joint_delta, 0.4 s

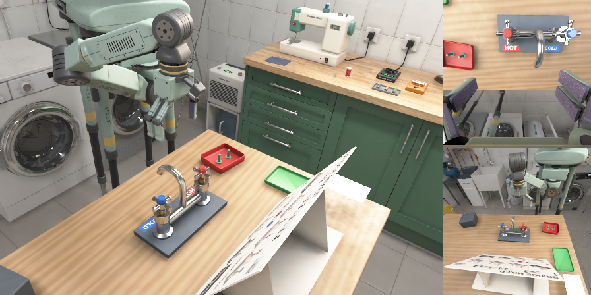R joints 72 118 -63 91 -60 113 15, 646 -137 234, 1 -1 -100, 30 -95 1, 120. Torso joints 602. Base. Camera 1291 -498 681, -65 52 -56, 59 80 6

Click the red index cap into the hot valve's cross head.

done
